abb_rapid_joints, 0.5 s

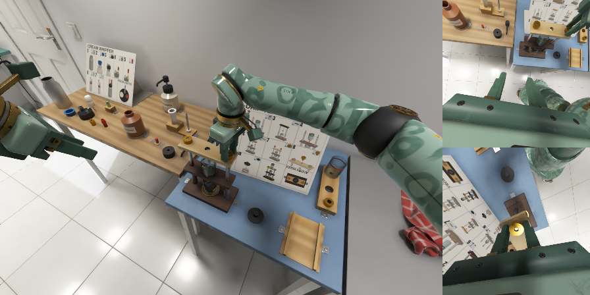R joints 83 17 -81 84 -140 116 160, 493 -52 262, 0 0 -100, -73 68 0, 30. L joints 101 78 -84 130 -112 83 -8, 412 263 388, 38 -32 -87, -62 -78 1, 42. Torso joints 406. Base. Head -4 45. Camera 125 -5 665, 70 -5 -71, -7 -100 0
T_ROB_R: MoveAbsJ [83.1,16.6,-80.7,83.5,-139.7,116.0,159.7], vmax, fine, tool0;
T_ROB_R: g_MoveTo 29.8;
T_ROB_L: MoveAbsJ [100.9,77.5,-83.7,130.4,-111.7,82.8,-7.6], vmax, fine, tool0;
T_ROB_L: g_MoveTo 42.1;
Set_torso [405.8];
Set_base [0.0,0.0,0.0];
Set_head [-3.9,45.5];

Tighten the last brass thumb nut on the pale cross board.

T_ROB_R: MoveAbsJ [86.6,16.9,-85.8,83.1,-133.2,111.0,129.2], vmax, fine, tool0;
T_ROB_R: g_MoveTo 35.2;
Set_head [-3.7,45.5];
